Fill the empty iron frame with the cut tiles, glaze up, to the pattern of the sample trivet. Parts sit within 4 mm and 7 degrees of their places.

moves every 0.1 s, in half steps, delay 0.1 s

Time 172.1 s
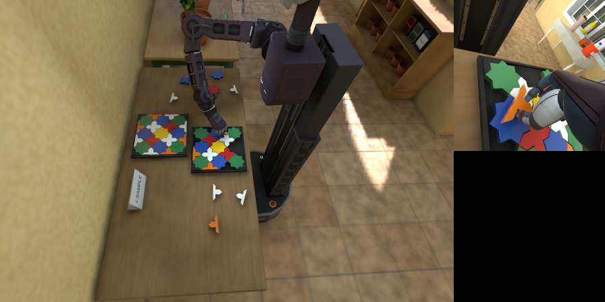C558 R506731427500600500582500443008t515525604i515554605m506538552r491536547l482535543e477637479

R523500542500432500500
R524502537502438499500
R524504532502444499500
R517506522500458500500
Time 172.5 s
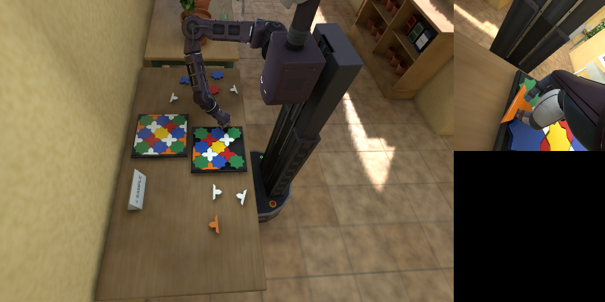C558 R511732436500600500599500488008t515525604i515554605m506538552r491536547l482535543e477638476

R510508512500474500500
R506510498500488500500e515592571
R505512490e517598573
R496510498e509540525
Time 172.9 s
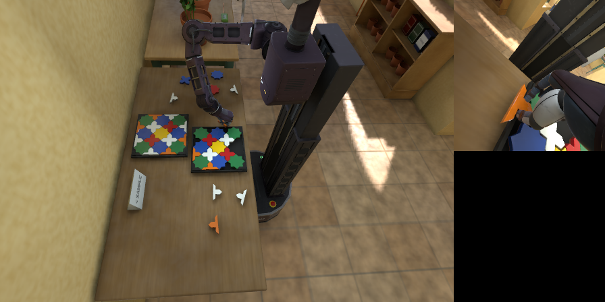C558 R513734437501600500600499506008t515525604i515554605m506538552r491536547l482535543e479650484

hold
hold
hold
R502500492500502500500
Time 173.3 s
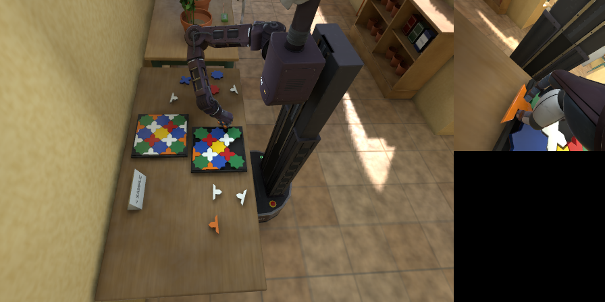C558 R513735437500600500600500505008t515525604i515554605m506538552r491536547l482535543e479651484

R502502484
R503502479
R503500479
R502500482
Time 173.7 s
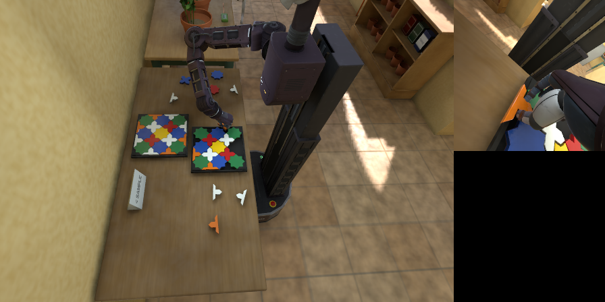C558 R513735434500600500600500505008t515525604i515554605m506538552r491536547l482535543e479652481

R502500484
R502500489t502521492i502477490
R501502494t502516495i501481493
Rt500506499i501494499
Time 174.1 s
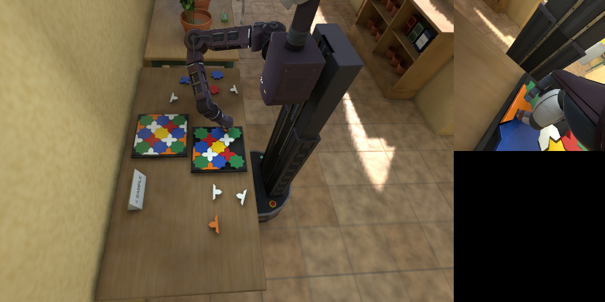C558 R513735431500600500600500505008t515525604i513554605m506538552r491536547l482535543e479653479

R501500497t500499500i503501501
Rt500498499i502504500
Rt500498499i501504500
hold
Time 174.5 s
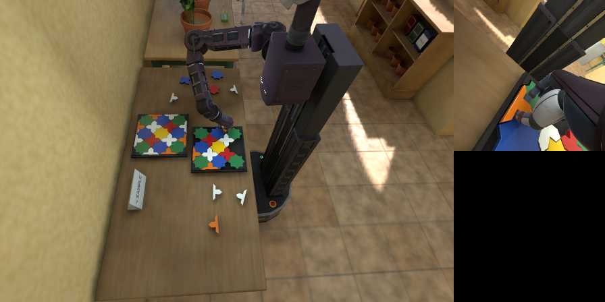C558 R513735431500600500600500505012t516522604i515556605m506538552r491536547l482535543e479653479

Ri500502500
Rt500499500
Ri501502500
Ri501502500
hold
Ri500502501
hold
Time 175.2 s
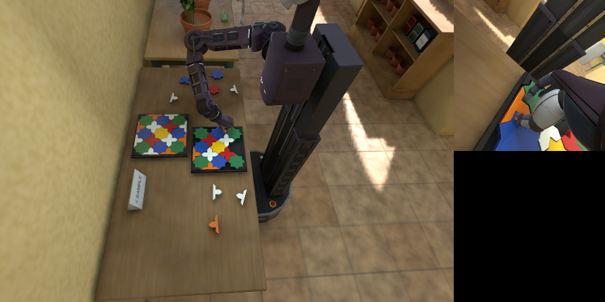C558 R513735431500600500600500505015t516521603i516559605m506538552r491536547l482535543e479653479

R503500498
hold
R502502496
Ri499501500
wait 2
R490490507500508500500t498497501i498505500m500499504r500499503l500500502
R473482520500520500500t498496501i498506500m500499505l500499503
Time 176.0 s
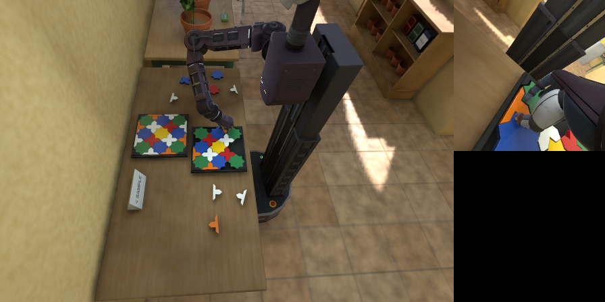C558 R512734432500600500600500502016t515520604i515560605m506537553r491536547l482535543e479652480

R449488543500538500500t498497501i498502500m500500505r500498506l501498505
R428496561500554500500m500500505r500499503l500499503
R413500571500566500500t499499500i499498500m500500505l500500502
R403500578501572502500r500500502l500500501
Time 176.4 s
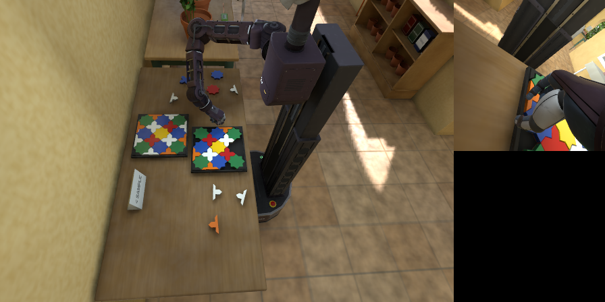C558 R497733444501600500594499465020t514517605i513562605m506537560r491534552l482533547e483649500

R399500580501572502500l501500501
R401500579501572502500l501500501
R404500580501572502500r500500502l500500501
R404500580500572500500l500500501
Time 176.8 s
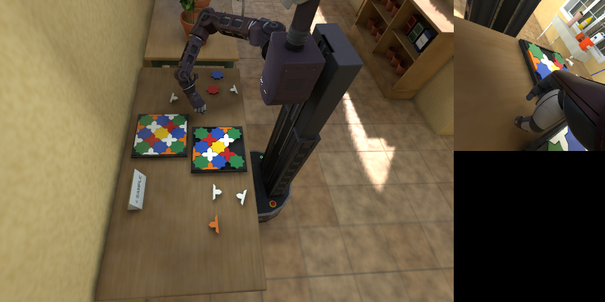C558 R474733462500600500561500421020t513517604i513562605m506537562r492534554l482533548e492649517

R403500578500572500500l500500501
R403500578501572502500m500500501
R408506572501568502500l500500501
R418512565501560502500
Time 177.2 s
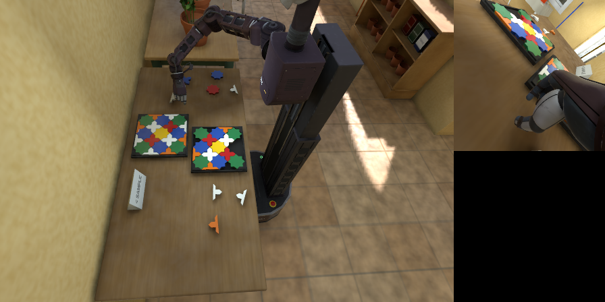C558 R453734479501600499511499401020t513517604i513562605m506537562r492534555l482533549e497652522

R441516546501542502500
R466516525501526502500
R484510508501514502500
hold
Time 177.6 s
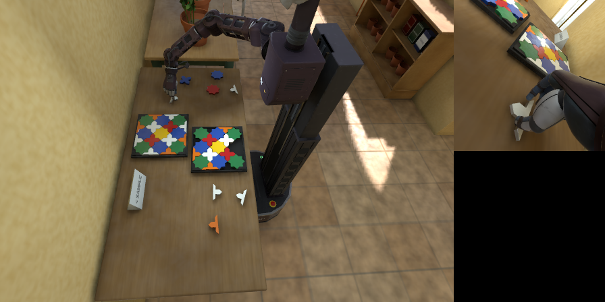C558 R444737486500600500488500401020t513517604i513562605m506537563r492534555l482533550e497655521

hold
hold
hold
hold
R502508499
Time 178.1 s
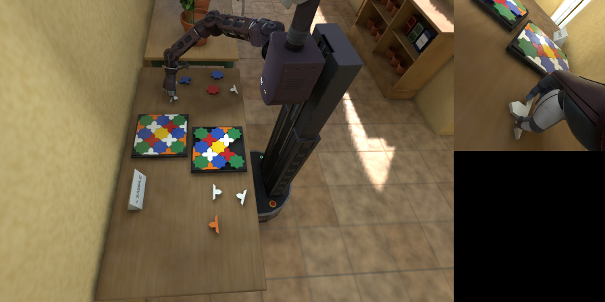C558 R444737486500600500488500401020t513517604i513562605m506537563r492534555l482533550e497655521

R502518499t500505500i500495500
R503518498
R503512498i500495500
R502506499t500504500i500495500
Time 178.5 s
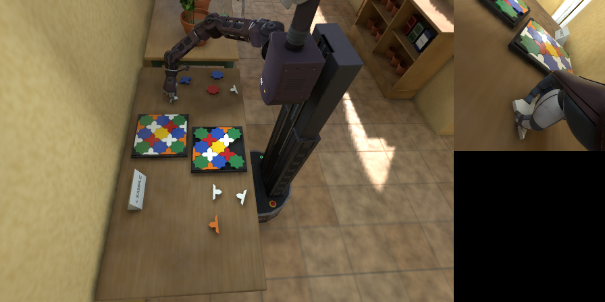C558 R444740486500600500488500401013t513521604i513557605m506537563r492534555l482533550e496658519

Rt500504500
Rt499502499i500497499
Rt501511497i502488496m500500498r500500499l501500499
Rt501520493i503480492m500500497r500500497l501500498
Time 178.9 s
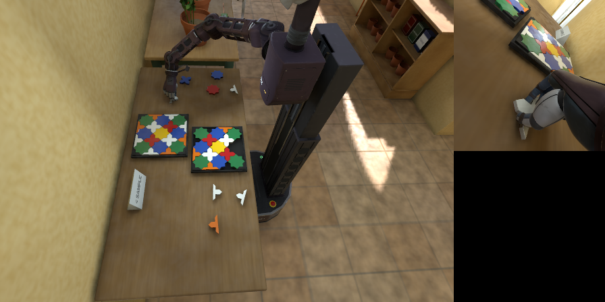C558 R444741486500600500488500401010t513523604i513554605m506537562r492534555l482533550e496658519

R502488499t503524491i504477490
R504476495i504478491m500500497l501500498
R507466486500498500500m500500497r500500498l501500498
R512464471r500500498
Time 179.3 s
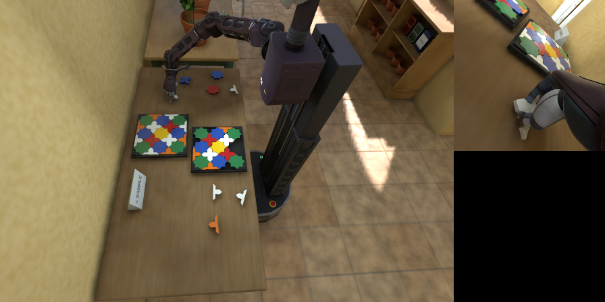C558 R444736485500600500488500401008t513524604i514553605m506537558r492534552l483533547e497655521

R522470445502496499500m500500497r500500498l500500498e495464503
R531476420502494499500
R537484404500494500500i503477490m500500497r500500498l500500498
R542494396500494500500
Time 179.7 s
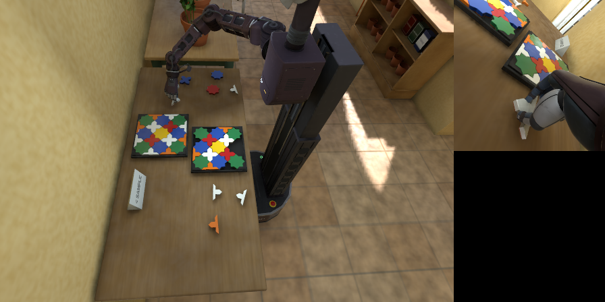C558 R450731469500600501492501400008t513525604i514553605m506537555r492534550l482533545e494648520

R544498395499492498500
R543498393499492498500m500501498r500501498l500501499
R541498394498492501500
R541498394498492501500
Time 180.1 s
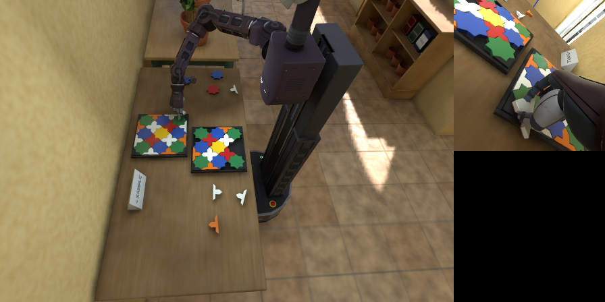C558 R459731447500600500498500400008t512525604i516553605m506538553r492534548l482534544e487644510

R543498393500492500500
R542498396500494500500t505523492r500501499l500501499
R539502403500494500500
R536506412500494500500
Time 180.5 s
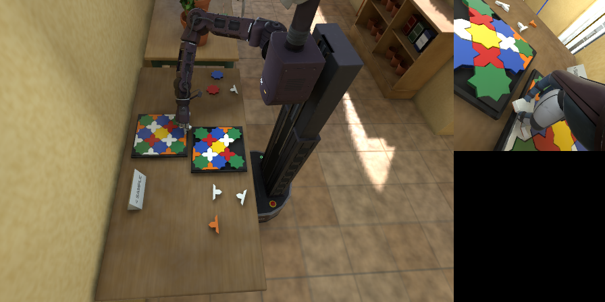C558 R468732424500600500503500400008t513525604i516553605m506538553r492535547l482535543e479639490

R526506438500496500500
R518506462
R515510483498498501500
R514512496t505522491i501478490r499501500
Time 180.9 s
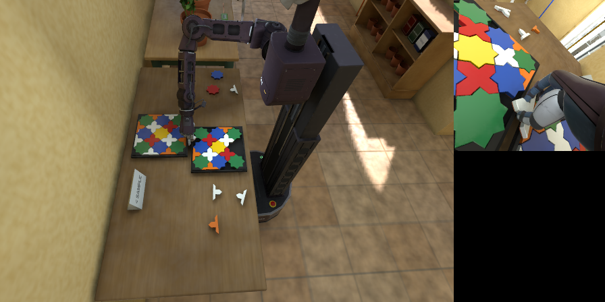C558 R473734415500600500505500400008t514525604i516553605m506538553r492535547l482535543e477639480

R511506498
Rt504522492i502479492
Rt501519493i504482493
Rt499518494i503483494
